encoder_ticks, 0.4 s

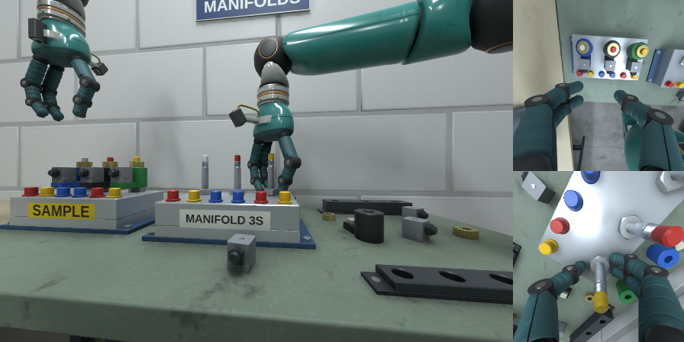R joints 128 40 -78 88 104 -92 37, 502 13 75, 0 1 -100, 78 63 0, 34, tips 0 -26 146, 12 25 146, -12 25 146. L joints 135 97 -78 93 -69 112 -60, 463 397 218, 1 -1 -100, 0 -100 1, 44, tips 0 32 146, 12 -30 147, -12 -30 147. Torso joints 369. Base. Head 6 0. Camera 183 9 104, 99 10 0, 10 -99 0
3502,2504,1163,3045,3231,1006,2469,34,0,-26,146,12,25,146,-12,25,146,3586,3147,1158,3107,1262,3325,1368,44,0,32,146,12,-30,147,-12,-30,147,369,0,0,2048,2115,2049

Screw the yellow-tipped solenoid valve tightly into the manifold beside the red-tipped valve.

3471,2498,1207,3043,3199,976,1873,35,0,-26,146,12,25,147,-12,25,147,3584,3147,1157,3107,1262,3323,1368,45,0,32,146,12,-30,147,-12,-30,147,370,0,0,2048,2115,2048
